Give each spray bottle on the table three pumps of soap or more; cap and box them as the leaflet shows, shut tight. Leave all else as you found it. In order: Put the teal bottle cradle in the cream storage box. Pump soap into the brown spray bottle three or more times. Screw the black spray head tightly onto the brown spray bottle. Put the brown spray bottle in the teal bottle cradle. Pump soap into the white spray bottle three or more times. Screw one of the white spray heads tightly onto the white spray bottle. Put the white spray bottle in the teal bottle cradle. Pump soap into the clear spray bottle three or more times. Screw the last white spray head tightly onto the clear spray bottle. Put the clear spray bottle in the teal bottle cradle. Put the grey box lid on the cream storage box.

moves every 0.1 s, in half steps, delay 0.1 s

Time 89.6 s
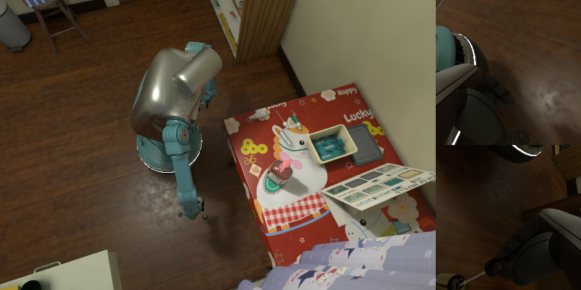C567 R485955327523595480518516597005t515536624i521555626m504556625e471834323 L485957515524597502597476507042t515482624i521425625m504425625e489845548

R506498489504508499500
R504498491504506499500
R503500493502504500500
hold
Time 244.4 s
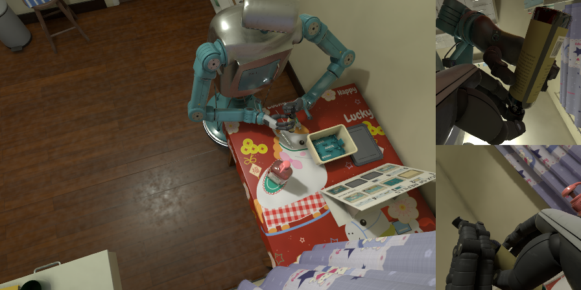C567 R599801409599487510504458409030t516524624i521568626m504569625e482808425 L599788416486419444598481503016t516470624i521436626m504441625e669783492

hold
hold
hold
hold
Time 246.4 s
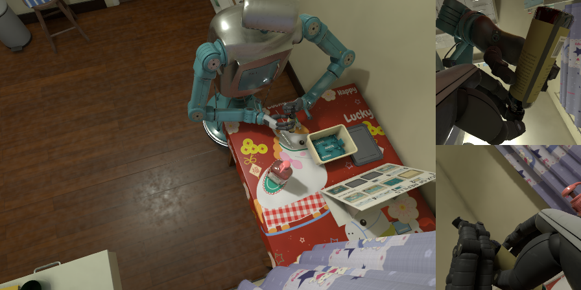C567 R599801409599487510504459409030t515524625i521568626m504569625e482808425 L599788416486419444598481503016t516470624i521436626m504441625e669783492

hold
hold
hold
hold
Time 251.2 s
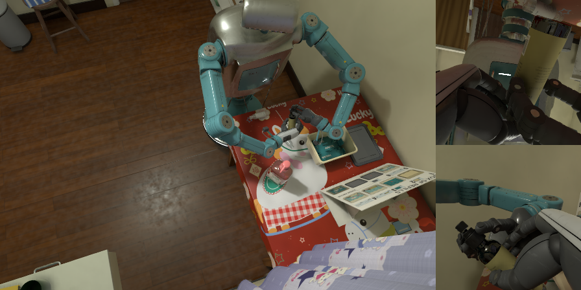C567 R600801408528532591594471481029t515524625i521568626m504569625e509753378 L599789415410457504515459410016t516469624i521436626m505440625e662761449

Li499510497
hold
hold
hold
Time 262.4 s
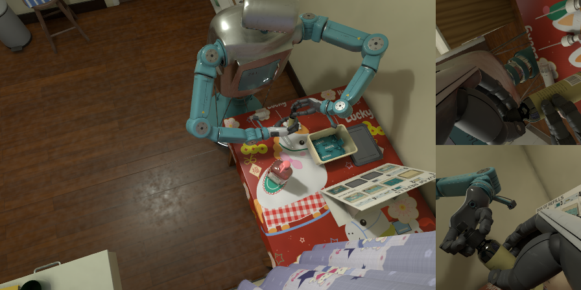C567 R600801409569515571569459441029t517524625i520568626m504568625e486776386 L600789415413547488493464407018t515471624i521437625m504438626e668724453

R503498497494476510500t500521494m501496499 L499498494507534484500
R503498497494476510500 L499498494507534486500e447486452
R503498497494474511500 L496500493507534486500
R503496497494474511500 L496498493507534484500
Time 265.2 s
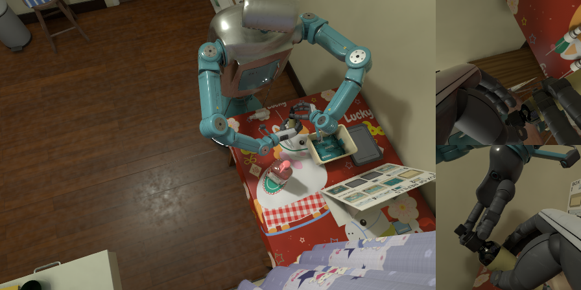C567 R600801408539529587590467471030t514524624i520568626m504569625e503757378 L600789414429563532445480419035t515479625i521429625m504429626e648721435

hold
hold
hold
Rt503520494i500485496m500494498
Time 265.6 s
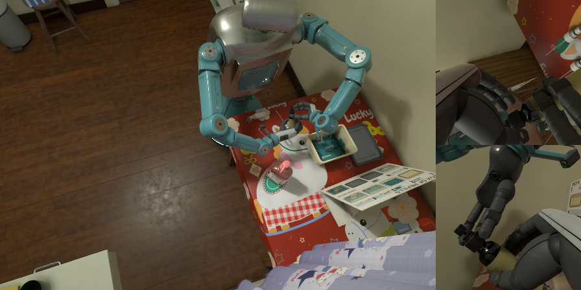C567 R600801408539529587590467471030t514524624i520568626m504569625e503757378 L600789414429563532445480419040t515481625i521426625m504426625e648721435

R498500500502506498500 L500500502499494504500
R498500502503516493500 L503502503496480509500
R497502503504522489500 L503502505495470513500
R497502503506526489500 L503500505493466514500
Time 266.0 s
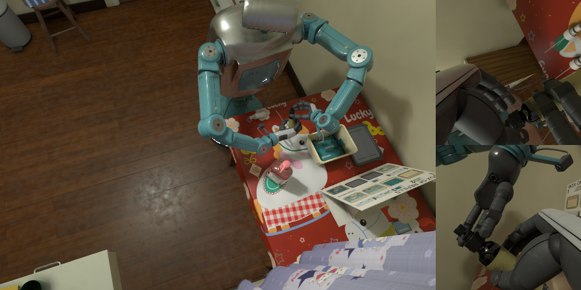C567 R600801408544527586587465466030t514524624i521568626m504569625e500759379 L600789414425561527451477416040t515481625i521426625m504425625e651722437

R497502503506526489500t504521494 L503500505493466514500
R495502503506526489500 L503502505493466514500
R495502503504526489500 L504502507493466514500
R497502503504526489500 L502502508493466514500
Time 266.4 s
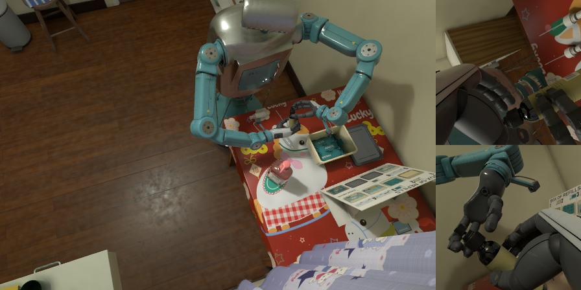C567 R600801409561520577577460450030t515524624i521568626m504569625e490770383 L600789414416554504476469408040t515481625i521426625m504425625e662723446

R497502503506526489500 L501502506493468514500e539506549
R497502503506526489500 L501504506493468514500
R497502503506526489500 L501502506493466514500
R497502505506526489500 L500502508493466514500
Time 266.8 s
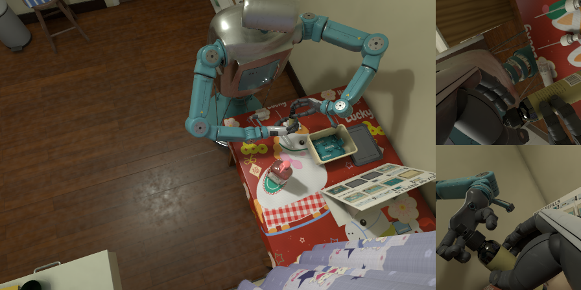C567 R600801409576512564562456435030t515524624i521568626m504569625e483782391 L600789414413544480502463407040t515481625i521426625m504425625e671724456

R497502505504526489500 L499502506493466514500
R499502504504526489500e489548552 L499502506493468514500e531530559
R499502504506526489500 L499502506495468515500
R499502504506526489500 L499502506495466513500
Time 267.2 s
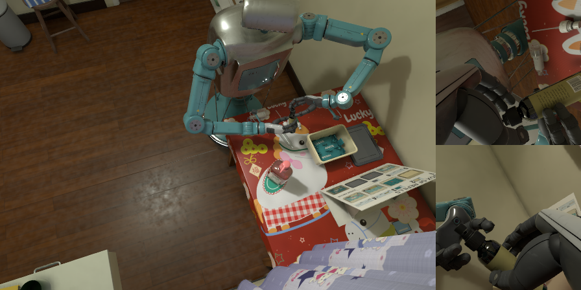C567 R599801409587504549545454423030t515524624i521568626m504569625e479793402 L600789415416534457528459413040t515481625i521426625m504425625e678729469

R497502505506526489500 L497504507493466514500
R499502506504526489500 L497502507493466514500
R499502506504526489500 L497502505493466514500
R499502504506526489500 L495502505493466514500
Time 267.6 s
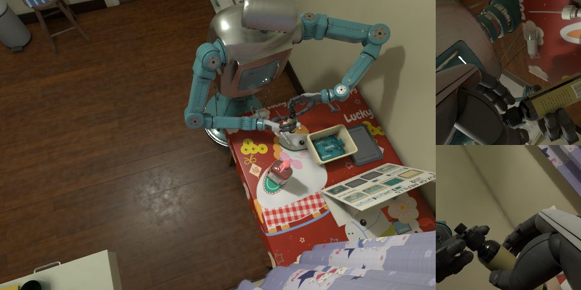C567 R599801409595495532526454415030t515524624i521568626m504569625e479801414 L600790415427524436553460425040t515481625i521426625m504425625e682735481

R499502504506528489500 L495504505493468514500
R501502504506528489500 L495502505493468514500
R501502504504520491500 L497502505494474511500
R500500502501510496500
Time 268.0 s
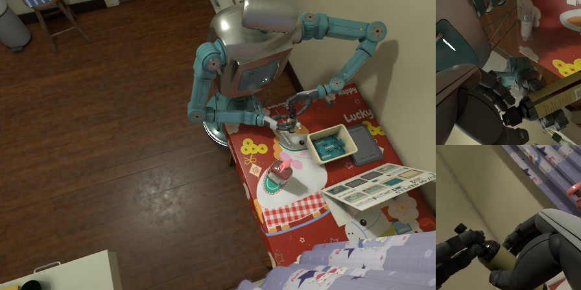C567 R599801409598487512505456410030t515524624i521568626m504569625e482808425 L600790415443513419573463443040t515481625i521426625m504425625e684741491

L500500500500496500500
hold
L500500500500500500500
hold
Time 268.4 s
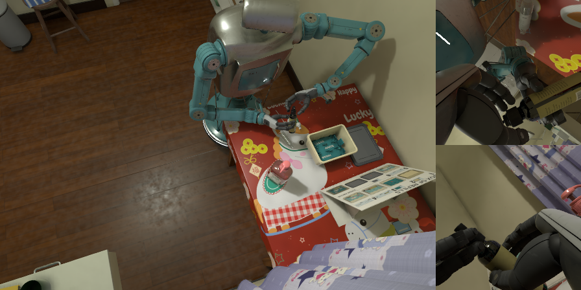C567 R599801409599485508500457410030t515524624i521568626m504569625e483809428 L600790416448512415577464448040t515481625i521426625m504425625e684743493

hold
hold
hold
hold
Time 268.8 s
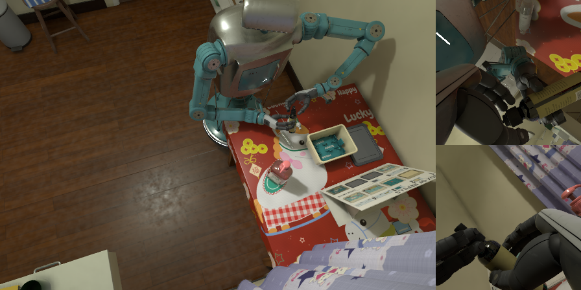C567 R599801409599485508501457410030t515524624i521568626m504569625e483809428 L600790416448511415577464448040t515481625i521426625m504425625e684743493

hold
Rt504521495
hold
hold
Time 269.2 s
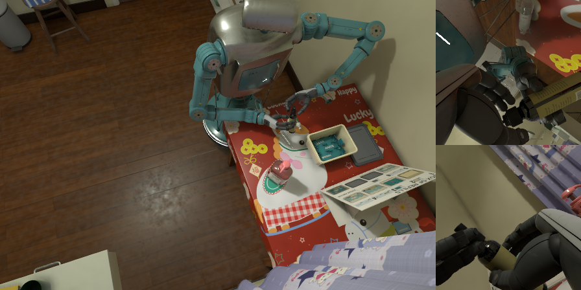C567 R599801409599485508501457410030t516524624i521568626m504569625e483809428 L600790416448511415577464448040t515481625i521426625m504425625e684743493

hold
hold
L500500502495502503500t500494500i500505500m500505500
L501502504491504504500
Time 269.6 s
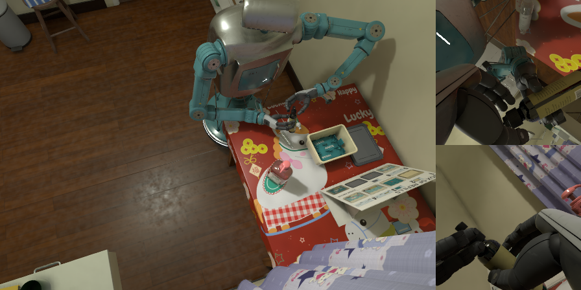C567 R599801409599485508501457410030t517524625i521568626m504568625e483809428 L600790416448511416577464447040t515481625i521426625m504425625e684743493

Lt500494500i500505500m500505500
Lt500495500i500505500m500505500
L500500498498500500500t500495500i500505500m500505500
Rt501521494m499495499 Lt500495500i500505500m500505500
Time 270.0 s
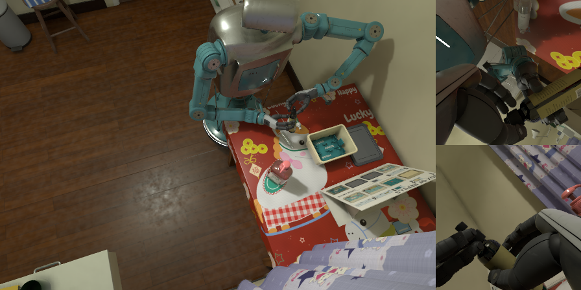C567 R599801409599485508501457410030t517524625i521568626m504568625e483809428 L600790416446507416577463448028t515474625i521431625m504431625e684745494

L500500500t500495500i500505500m500505500
Lt500500499i500505500m500505500
Lt500496499i500502499m500501499
Lt501490497i500505498m501502499
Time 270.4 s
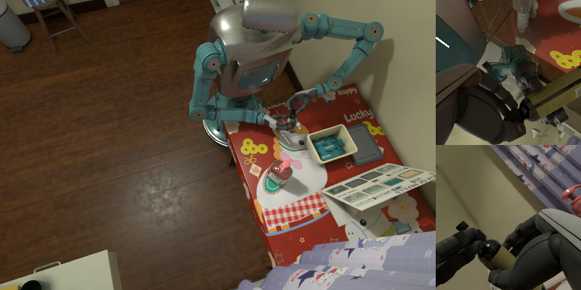C567 R599801409599485508501457410030t516524625i521568626m503568625e483809428 L600790416446506416577463448021t515472625i521436626m504436626e684745494

Lt501483495i500508497m501502498
R500500500500498500500 L500500500502502500500t501482495i500510497m501504498
R500500498497486507500 L502498500503514493500i499510497m500505498
R501498494495472513500 L503498497505526487500t501485496
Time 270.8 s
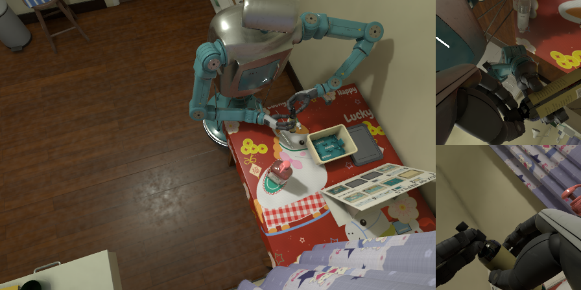C567 R599801409598485508501457410030t516524625i521568626m503569625e483809427 L600790416446507416576463447019t515470624i522436625m504436625e684745494

R500496492493464516500 L505498495507532484500
R500496492493464516500 L505498495507534484500
R503496493493464516500 L505498495507534484500
R503496493491464516500 L503498493507534484500e487470439
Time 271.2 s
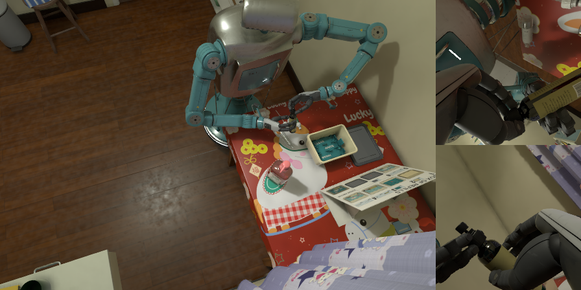C567 R599801409595496531526454415030t516524625i521568626m503569625e479802415 L601790416430516430560459431018t515469624i521436625m504436625e683739486

R503496493491464516500 L505498493507534484500
R503496493493464516500 L505496493507534484500
R503496495494464518500 L503496493507534484500
R505496495494464518500 L500496492507534484500
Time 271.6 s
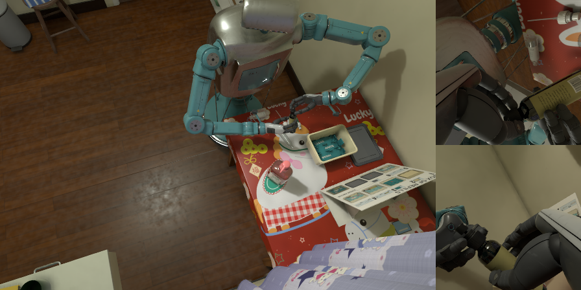C567 R600801409584508554552454428030t515524624i521568626m503569625e480789398 L601790416418528450536457417018t515469624i521436625m504436625e681734474

R505496495493464516500 L500498492507534484500
R505496495493464516500 L501498494507534484500
R505496495492464518500 L501498494507534484500
R507496496492464518500 L501496494507534484500e461476441
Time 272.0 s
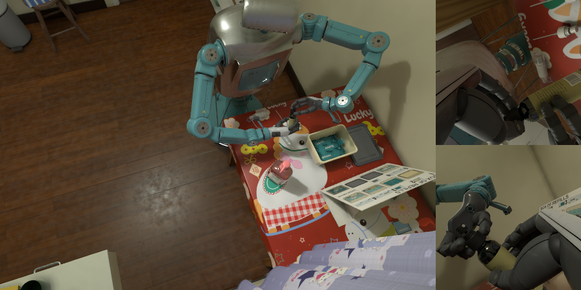C567 R600801408565520573573459446030t516524624i521568626m503569625e488772384 L601789415412539474509459409018t515469624i521436625m504436625e675730462

R507496496493464516500 L498496492507534484500
R505498497493464516500 L498498492507532484500
R505498497492464518500 L498498492507534484500
R505496497493466516500 L499498494505532485500
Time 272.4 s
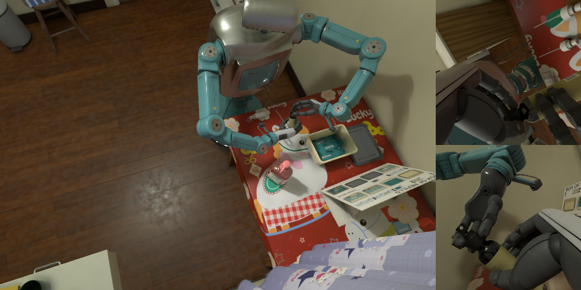C567 R600801408541531586589466469030t516524625i521568626m503569625e501757378 L601789415413550498482464408018t515469624i521436625m504436625e666726450

R504498499496478509500t500521494m501495498 L497498497504520489500
hold
Lt502488497i500509497
hold
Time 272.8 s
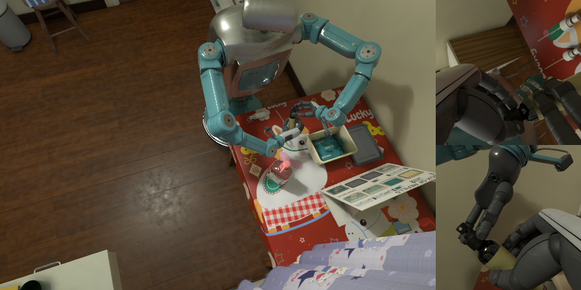C567 R600801408525536590595472485029t516524625i521568626m504568625e510750378 L601789414418556512465469412018t515469624i521436625m504436625e660724444

hold
hold
hold
hold
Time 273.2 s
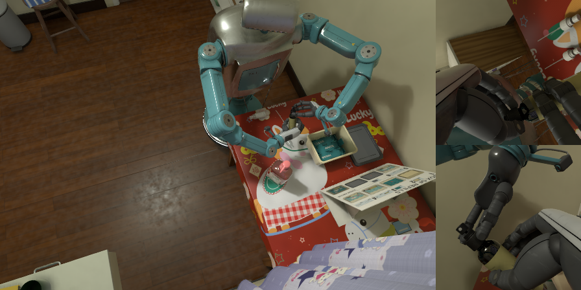C567 R600801408525536590595472485029t516524625i521568626m504568625e510751378 L601789414418556512466469411018t515469624i521436625m504436625e660724444

hold
hold
hold
hold
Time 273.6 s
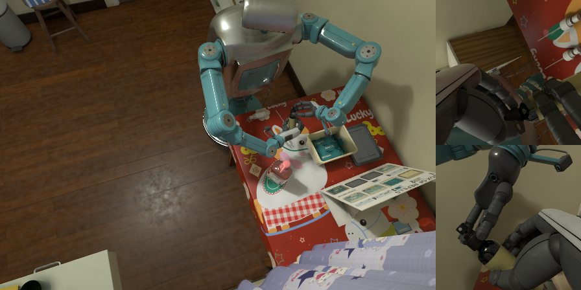C567 R600801408525536590595472485029t516524625i521568626m504568625e510751378 L601789414418556512466469411018t515469624i521436625m504436625e660724444

hold
hold
hold
hold
